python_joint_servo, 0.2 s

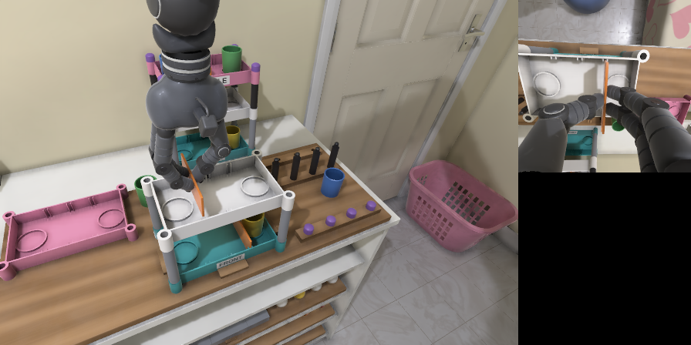R joints 125 30 -116 113 -70 22 103, 711 -107 229, 5 3 -100, 38 92 4, 0, tips 0 -10 176, 15 10 177, -15 10 178. Torso joints 599. Base. Camera 383 116 577, 48 -58 -66, -74 -67 6
arm.servo_j([2.176, 0.526, -2.025, 1.964, -1.218, 0.380, 1.795])
arm.gripper.move(0.000)
arm.move_thumb(0.000, -0.010, 0.176)
arm.move_index(0.015, 0.010, 0.177)
arm.move_middle(-0.015, 0.010, 0.178)
torso.move(0.599)
base.move(0.000, 0.000, 0.000)

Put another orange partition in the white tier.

arm.servo_j([2.169, 0.528, -2.025, 1.958, -1.215, 0.389, 1.785])
arm.move_thumb(0.000, 0.014, 0.163)
arm.move_index(0.015, -0.011, 0.167)
arm.move_middle(-0.015, -0.012, 0.167)
